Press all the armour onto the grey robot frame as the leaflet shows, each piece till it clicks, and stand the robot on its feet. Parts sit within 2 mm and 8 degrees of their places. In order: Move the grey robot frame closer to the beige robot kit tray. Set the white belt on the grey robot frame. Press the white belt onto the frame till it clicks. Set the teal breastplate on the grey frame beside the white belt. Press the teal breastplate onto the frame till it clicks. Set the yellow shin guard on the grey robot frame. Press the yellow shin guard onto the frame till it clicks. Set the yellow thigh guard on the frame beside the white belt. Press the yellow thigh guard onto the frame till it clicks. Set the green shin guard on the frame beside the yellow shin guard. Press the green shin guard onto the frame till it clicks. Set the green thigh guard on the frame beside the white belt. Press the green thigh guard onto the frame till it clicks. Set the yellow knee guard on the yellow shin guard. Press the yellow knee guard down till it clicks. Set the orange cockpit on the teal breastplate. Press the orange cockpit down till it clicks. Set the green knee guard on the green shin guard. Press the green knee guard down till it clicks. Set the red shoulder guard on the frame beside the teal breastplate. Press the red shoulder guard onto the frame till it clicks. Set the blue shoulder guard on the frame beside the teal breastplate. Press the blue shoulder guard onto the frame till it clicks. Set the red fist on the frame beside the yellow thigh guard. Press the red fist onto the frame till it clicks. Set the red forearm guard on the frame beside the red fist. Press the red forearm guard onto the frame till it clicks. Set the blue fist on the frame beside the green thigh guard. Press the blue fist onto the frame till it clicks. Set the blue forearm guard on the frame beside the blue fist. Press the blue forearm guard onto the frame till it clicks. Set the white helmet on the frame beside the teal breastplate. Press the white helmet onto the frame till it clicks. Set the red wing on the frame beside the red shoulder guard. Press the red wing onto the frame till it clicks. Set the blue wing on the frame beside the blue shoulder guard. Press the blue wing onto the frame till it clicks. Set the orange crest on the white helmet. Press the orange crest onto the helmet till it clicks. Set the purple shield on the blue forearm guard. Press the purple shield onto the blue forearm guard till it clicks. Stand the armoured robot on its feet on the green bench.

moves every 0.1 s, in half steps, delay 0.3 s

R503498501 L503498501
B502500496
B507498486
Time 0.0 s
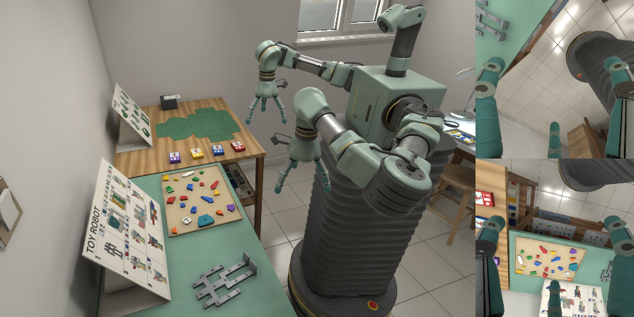C532 R529607500500600500502500400142t500418647i571541647m429541647e546560567 L548619411500600500498500600142t500582647i571459647m429459647e578576349

B515496472
L498498505 B523494458
B530492445
B535490434
B539488426
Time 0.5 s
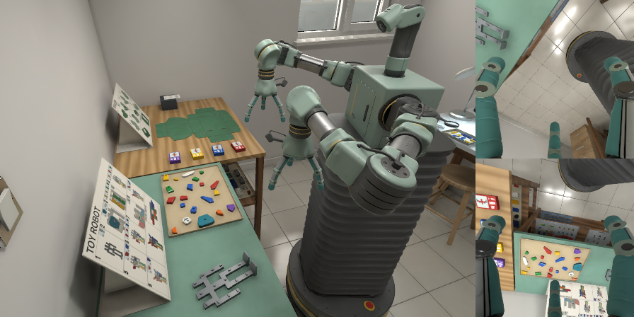C532 R528606506500600500498500400142t500418647i571541647m429541647e547560571 L543619415500600501502499600142t500582647i571459647m429459647e571576352

B542487421
B543486418
B543486418
B541487421
B538488428
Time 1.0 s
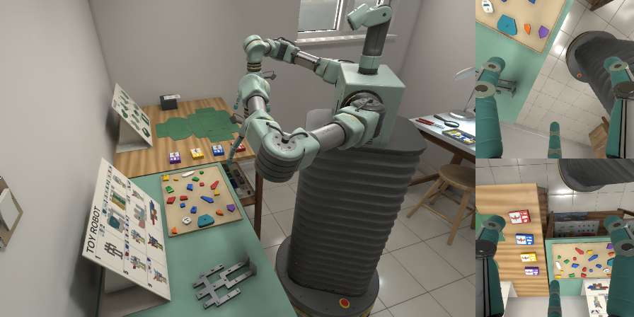C532 R518607538500600500474500404142t500418647i571541647m429541647e553560595 L511620447500600500526500597142t500582647i571459647m429459647e527576376

B533490436
B528492448
B521495460
B513497475
B505498489
